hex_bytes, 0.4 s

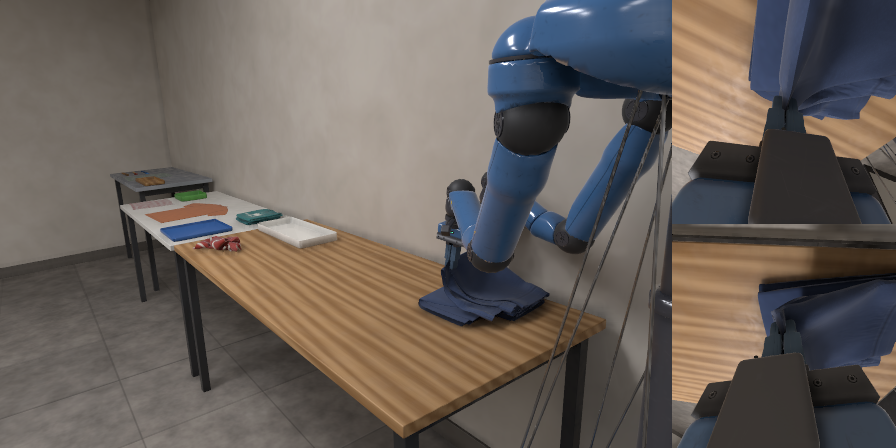R 462 480 1493, -9 99 9, 71 13 -69, 7. L 322 480 1349, -9 99 9, 71 13 -69, 6. Base. Camera 628, -1 24 97, 100 5 0

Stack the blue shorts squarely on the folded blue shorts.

8097D081A7E37F97E7F388007CF80D7E880A7F0F21800800800
